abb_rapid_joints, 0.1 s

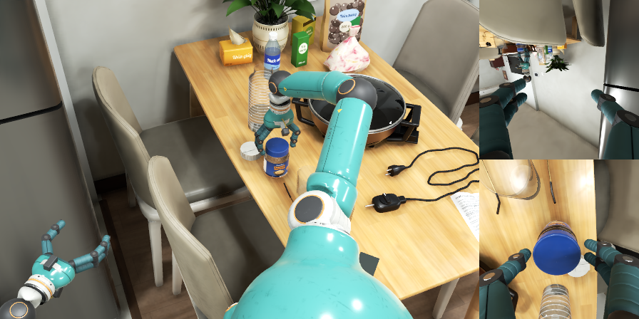R joints 86 116 -100 77 -60 63 114, 321 -698 862, 2 -1 -100, 79 62 1, 83, tips 0 -53 145, 12 46 147, -12 48 147. L joints 69 25 -26 75 -67 53 17, 583 -103 985, 5 -100 -6, 99 4 13, 101, tips 0 59 145, 12 -59 147, -12 -59 147. Torso joints 422. Camera -60 474 1955, 29 -67 -68, -92 -39 0
T_ROB_R: MoveAbsJ [85.7,115.7,-100.2,77.2,-60.1,62.8,114.2], vmax, fine, tool0;
T_ROB_R: g_MoveTo 83.0;
T_ROB_R: Set_thumb [0.0,-53.1,145.5];
T_ROB_R: Set_index [11.5,46.5,146.7];
T_ROB_R: Set_middle [-11.5,47.5,147.0];
T_ROB_L: MoveAbsJ [69.2,24.6,-26.5,75.1,-66.9,53.0,17.1], vmax, fine, tool0;
T_ROB_L: g_MoveTo 100.8;
T_ROB_L: Set_thumb [0.0,59.4,145.4];
T_ROB_L: Set_index [11.5,-58.5,146.6];
T_ROB_L: Set_middle [-11.5,-58.6,146.7];
Set_torso [422.2];

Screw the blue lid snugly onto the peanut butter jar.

T_ROB_R: MoveAbsJ [86.1,116.5,-98.9,77.3,-60.8,64.4,114.5], vmax, fine, tool0;
T_ROB_R: g_MoveTo 126.1;
T_ROB_R: Set_thumb [0.0,-75.6,144.9];
T_ROB_R: Set_index [11.5,70.8,146.7];
T_ROB_R: Set_middle [-11.5,70.8,147.0];
T_ROB_L: MoveAbsJ [69.2,24.6,-26.5,75.2,-66.9,52.9,17.2], vmax, fine, tool0;
T_ROB_L: g_MoveTo 101.1;
T_ROB_L: Set_thumb [0.0,59.7,145.6];
T_ROB_L: Set_index [11.5,-58.4,146.6];
T_ROB_L: Set_middle [-11.5,-58.9,146.7];
